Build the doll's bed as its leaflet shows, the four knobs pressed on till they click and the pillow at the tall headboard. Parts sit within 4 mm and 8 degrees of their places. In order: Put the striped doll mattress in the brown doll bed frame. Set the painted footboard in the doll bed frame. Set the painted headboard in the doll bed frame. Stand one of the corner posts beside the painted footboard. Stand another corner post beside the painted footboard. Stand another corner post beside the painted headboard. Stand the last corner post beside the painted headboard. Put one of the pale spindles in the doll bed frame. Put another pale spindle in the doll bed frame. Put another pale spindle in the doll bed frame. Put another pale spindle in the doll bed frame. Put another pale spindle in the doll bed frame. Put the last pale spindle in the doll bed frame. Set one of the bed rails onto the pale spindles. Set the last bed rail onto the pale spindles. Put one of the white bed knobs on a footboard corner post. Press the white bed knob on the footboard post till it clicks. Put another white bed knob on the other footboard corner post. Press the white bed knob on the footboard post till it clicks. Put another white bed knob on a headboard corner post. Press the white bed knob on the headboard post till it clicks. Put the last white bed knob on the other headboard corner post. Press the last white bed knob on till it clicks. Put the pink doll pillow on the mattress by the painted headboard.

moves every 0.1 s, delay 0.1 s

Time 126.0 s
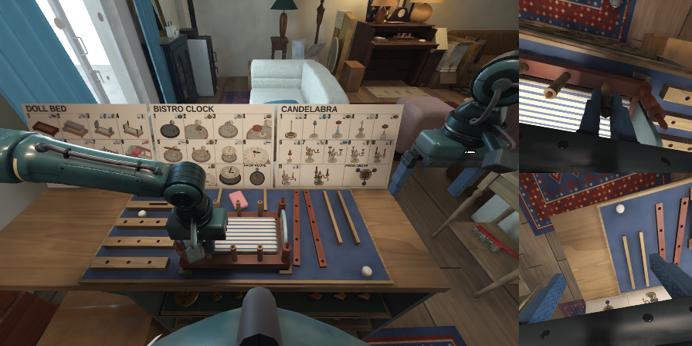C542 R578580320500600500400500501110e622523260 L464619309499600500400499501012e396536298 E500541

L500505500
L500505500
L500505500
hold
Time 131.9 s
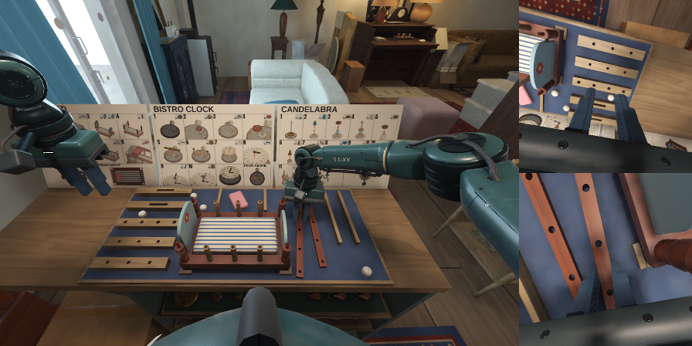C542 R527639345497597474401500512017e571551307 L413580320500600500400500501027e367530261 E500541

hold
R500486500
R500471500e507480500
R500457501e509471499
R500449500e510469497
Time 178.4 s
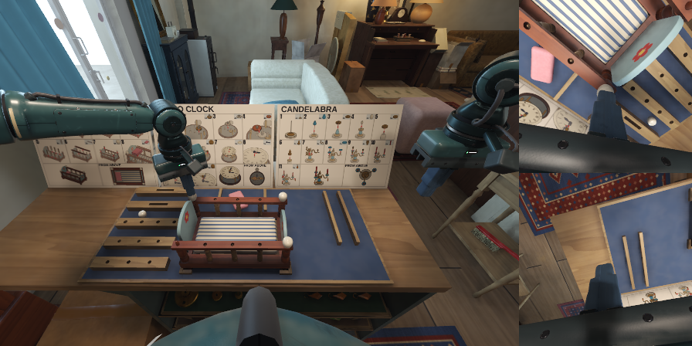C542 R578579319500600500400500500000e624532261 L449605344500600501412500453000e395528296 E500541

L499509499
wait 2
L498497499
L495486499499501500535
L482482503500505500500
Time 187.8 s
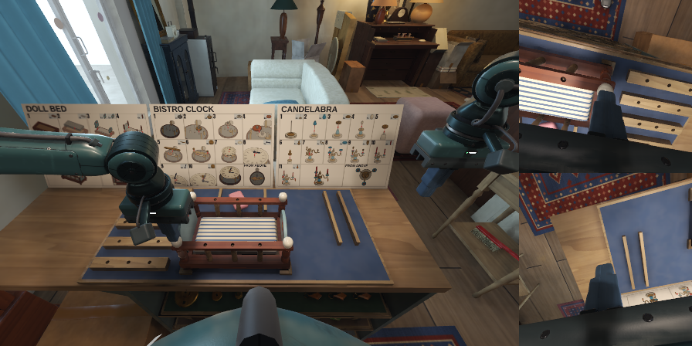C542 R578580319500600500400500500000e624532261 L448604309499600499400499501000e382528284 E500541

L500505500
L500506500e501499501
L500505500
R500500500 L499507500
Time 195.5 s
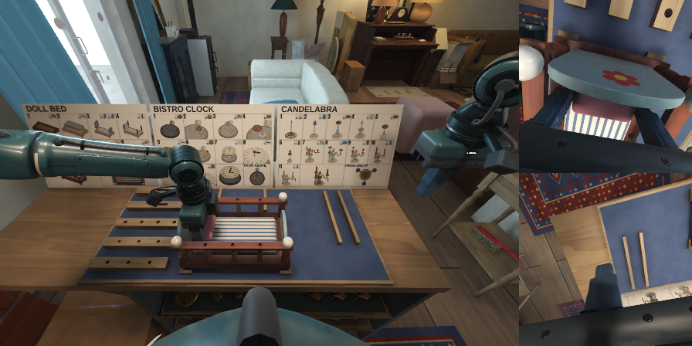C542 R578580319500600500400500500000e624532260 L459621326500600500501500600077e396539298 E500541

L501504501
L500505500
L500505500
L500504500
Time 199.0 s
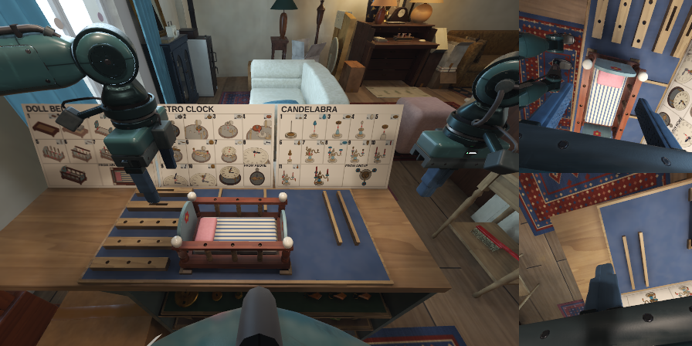C542 R578580319500600500400500500000e624532261 L448573320500600499502501600082e384519283 E500541

hold
R500500500500500500540
R500500500500500500540
R500500500500500500540
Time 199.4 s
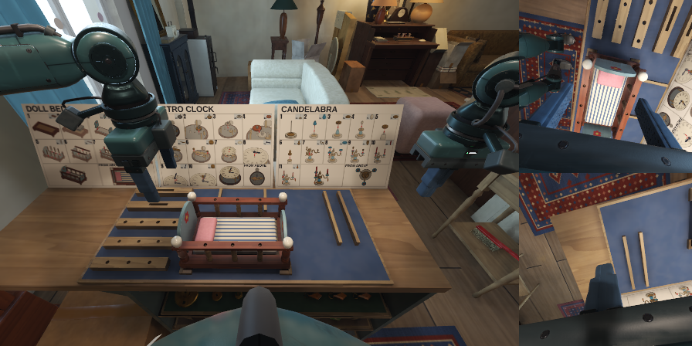C542 R578580319500600500400500500003e624532261 L449573320500600499501501600082e384519283 E500541

R500500500500500500540
R500500500500500500534
hold
hold
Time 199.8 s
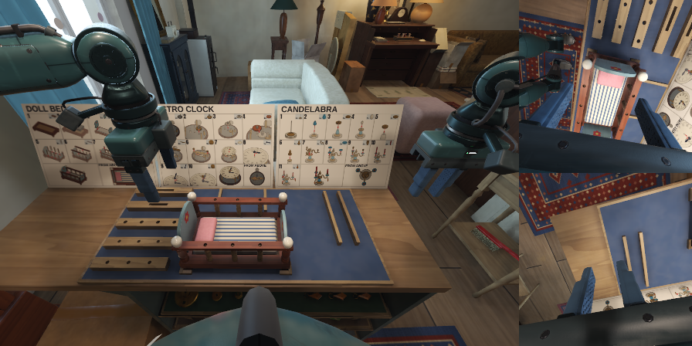C542 R578580319500600500400500500034e624532261 L449573321500600499501501600082e384519283 E500541

hold
hold
hold
hold
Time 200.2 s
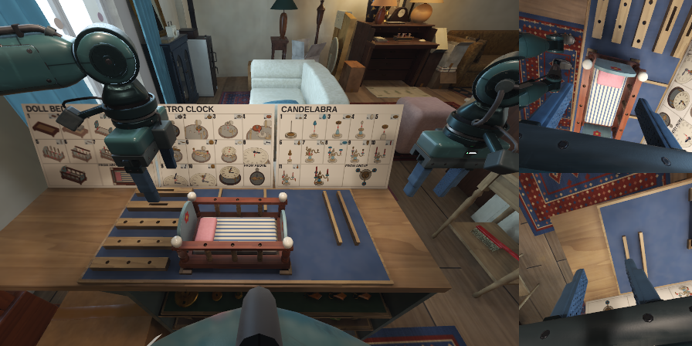C542 R578580319500600500400500500050e624532261 L449573320500600499501501600082e384519283 E500541

hold
hold
hold
hold
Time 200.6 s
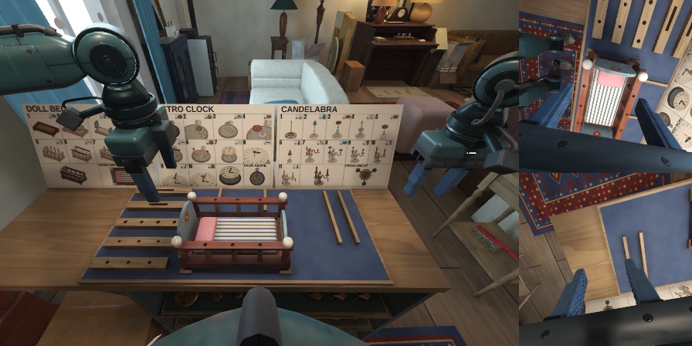C542 R578580319500600500400500500050e624532261 L449573320500600499501501600082e384519283 E500541

hold
hold
hold
hold
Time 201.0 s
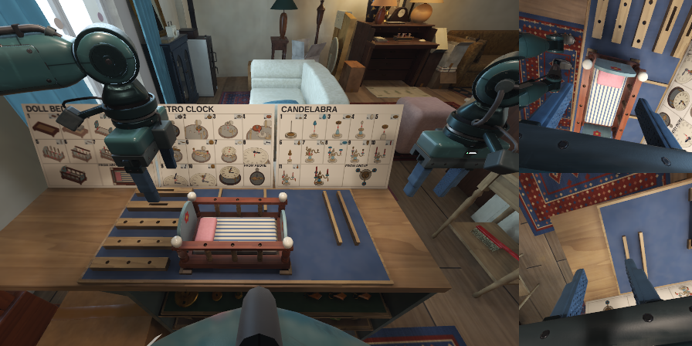C542 R578580319500600500400500500050e624532261 L449573320500600499501501600082e384519283 E500541

done
